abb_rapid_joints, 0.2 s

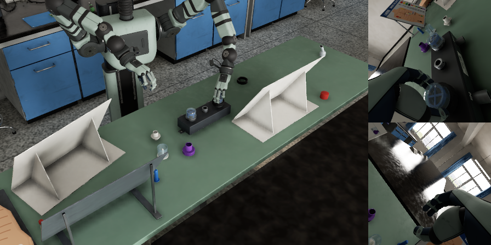R joints 160 25 30 112 18 0 -25, 555 -112 308, 31 12 -94, 88 35 33, 29, tips 12 18 104, 20 60 105, 5 60 105, -8 34 56. L joints 144 27 -13 111 -24 -16 -67, 482 267 90, 0 -1 -100, -67 74 -1, 49, tips 13 -9 105, 20 -71 105, 5 -71 105, -8 -34 56. Torso joints 670. Base. Camera 1681 -562 1097, -69 37 -62, 47 88 0
T_ROB_R: MoveAbsJ [160.4,24.6,29.6,112.1,17.6,-0.3,-25.4], vmax, fine, tool0;
T_ROB_R: g_MoveTo 29.2;
T_ROB_R: Set_thumb [12.4,18.2,104.3];
T_ROB_R: Set_index [20.1,59.8,105.4];
T_ROB_R: Set_middle [5.2,60.1,105.5];
T_ROB_R: Set_ring [-8.4,33.6,55.6];
T_ROB_L: MoveAbsJ [144.1,27.1,-12.7,110.8,-23.9,-15.7,-66.9], vmax, fine, tool0;
T_ROB_L: g_MoveTo 49.3;
T_ROB_L: Set_thumb [12.8,-9.2,104.7];
T_ROB_L: Set_index [19.8,-71.2,105.3];
T_ROB_L: Set_middle [4.8,-71.1,105.4];
T_ROB_L: Set_ring [-8.3,-33.8,55.5];
Set_torso [670.0];
Set_base [0.0,0.0,0.0];

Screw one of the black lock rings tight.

T_ROB_R: g_MoveTo 29.0;
T_ROB_R: Set_thumb [12.2,18.0,104.6];
T_ROB_R: Set_middle [5.2,59.7,105.5];
T_ROB_R: Set_ring [-8.4,33.6,56.3];
T_ROB_L: MoveAbsJ [147.4,24.6,-11.5,119.3,-16.0,1.2,-50.2], vmax, fine, tool0;
T_ROB_L: g_MoveTo 49.5;
T_ROB_L: Set_thumb [13.0,-7.9,104.7];
T_ROB_L: Set_index [19.8,-70.3,105.3];
T_ROB_L: Set_middle [4.8,-70.1,105.0];
T_ROB_L: Set_ring [-8.2,-33.7,56.0];
